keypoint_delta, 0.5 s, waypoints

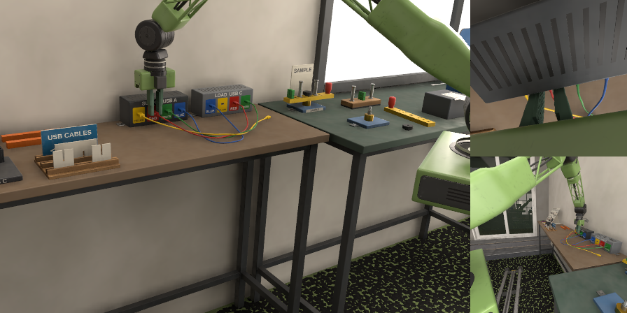R -217 458 1541, 0 100 0, 83 0 56, 16. Base. Camera 490, 2 35 94, 100 -5 0

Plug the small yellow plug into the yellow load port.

R501486500494500495509500505 B500500500
